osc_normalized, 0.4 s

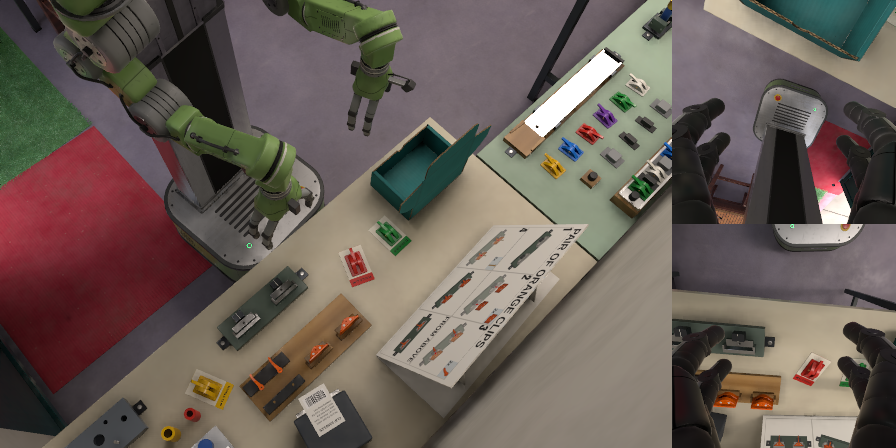R 400 -171 164, 1 0 -100, -1 100 0, 108, tips 18 -62 147, 18 62 147, -18 62 147, -18 -62 147. L 368 158 170, -1 0 -100, 30 -95 -1, 108, tips 18 62 147, 18 -62 147, -18 -62 147, -18 62 147. Base. Camera 805 -489 1364, -24 29 -93, 76 65 1

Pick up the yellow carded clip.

[0.227, -0.595, -0.150, -0.022, -0.036, 0.016, -0.31, 0.000, 0.047, -0.002, 0.000, -0.100, -0.002, 0.000, -0.100, -0.002, 0.000, 0.100, -0.002, 0.271, -0.336, -0.173, 0.000, -0.005, 0.828, -0.33, 0.000, -0.043, 0.001, 0.000, 0.093, 0.000, 0.000, 0.093, 0.000, 0.000, -0.093, 0.000, 0.000, 0.000, 0.000]
